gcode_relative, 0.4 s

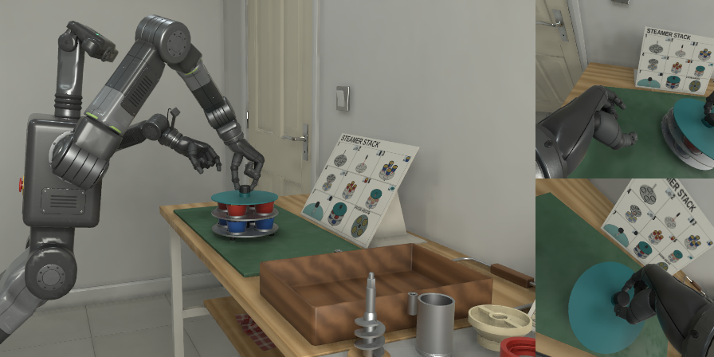R 497 -5 145, -14 0 -99, 99 1 -14, 15, tips 16 25 124, 16 66 125, 7 44 63, -10 43 56, -22 42 51. L 464 237 161, 21 -66 -72, -95 -31 0, 33, tips 15 -14 124, 15 -80 125, 7 -43 74, -10 -40 66, -22 -39 59. Base. Camera -44 -1500 443, 37 91 -17, 93 -38 0

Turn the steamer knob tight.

T1 G91 G1 X1.6 Y-2.3 Z-0.1 A0.1 B-0.1 C-47.9 S0.1
T2 G91 G1 X0.9 Y-1.0 Z-0.1
